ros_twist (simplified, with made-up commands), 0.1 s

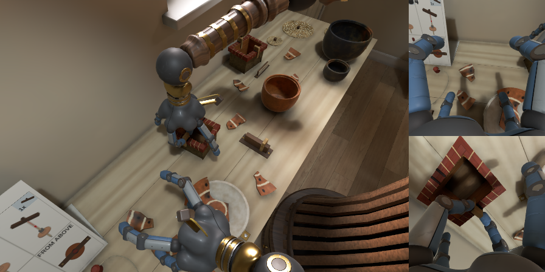R 731 -33 113, 0 -1 -100, 25 97 -1, 21, tips 0 -20 177, 117 0 177, 0 20 177, -116 0 177. L 684 238 187, 85 -24 -47, 13 -77 62, 170, tips 0 95 179, 95 0 179, 0 -95 179, -95 0 179. Base. Camera 546 334 720, 17 -53 -83, -96 -29 -2

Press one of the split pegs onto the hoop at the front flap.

right_twist: {linear: {x: 0.000, y: -0.004, z: 0.008}, angular: {x: 0.00, y: 0.00, z: 0.00}}
right_gripper: {position: 0.006}
right_thumb: {thumb_x: 0.000, thumb_y: 0.000, thumb_z: 0.000}
right_index: {index_x: 0.000, index_y: 0.000, index_z: 0.000}
right_middle: {middle_x: 0.000, middle_y: 0.000, middle_z: 0.000}
right_ring: {ring_x: 0.000, ring_y: 0.000, ring_z: 0.000}
left_twist: {linear: {x: 0.000, y: 0.000, z: 0.000}, angular: {x: 0.00, y: 0.00, z: 0.00}}
left_gripper: {position: 0.170}
left_thumb: {thumb_x: 0.000, thumb_y: 0.000, thumb_z: 0.000}
left_index: {index_x: 0.000, index_y: 0.000, index_z: 0.000}
left_middle: {middle_x: 0.000, middle_y: 0.000, middle_z: 0.000}
left_ring: {ring_x: 0.000, ring_y: 0.000, ring_z: 0.000}
cmd_vel: {linear: {x: 0.000, y: 0.000}, angular: {z: 0.00}}
